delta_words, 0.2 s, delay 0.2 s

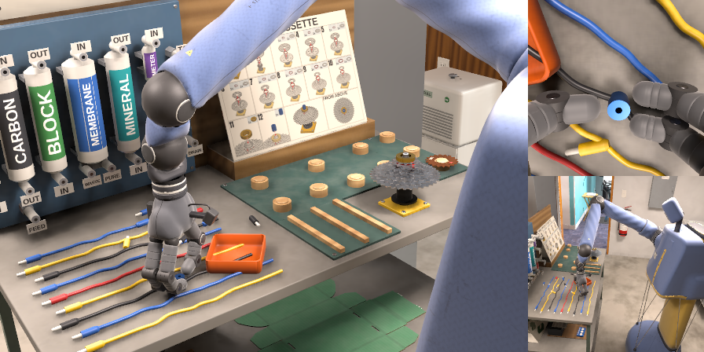R -188 691 1092, 0 100 -1, -40 0 -92, 25, tips 0 -24 158, 15 23 160, -15 23 160. Camera 1521, -2 41 91, 100 5 0

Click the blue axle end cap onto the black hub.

R right 0 tipaway 0 close 10t500505500i500495500m500495500
